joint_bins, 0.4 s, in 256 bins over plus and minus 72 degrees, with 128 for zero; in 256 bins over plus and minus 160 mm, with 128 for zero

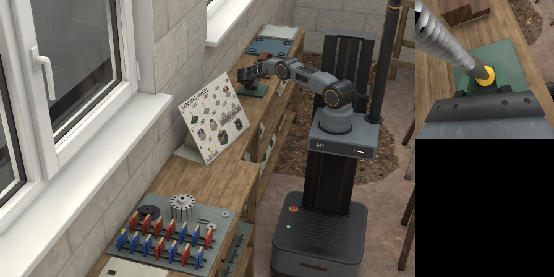R joints 122 80 42 -64 53 -74, -415 -500 43, -78 12 -61, 15 99 0, 35. Torso joints 489. Base. Camera 2344 109 1437, -81 -26 -53, -30 95 0

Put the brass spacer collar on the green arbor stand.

128 128 129 128 128 128 141 128 128 128 128
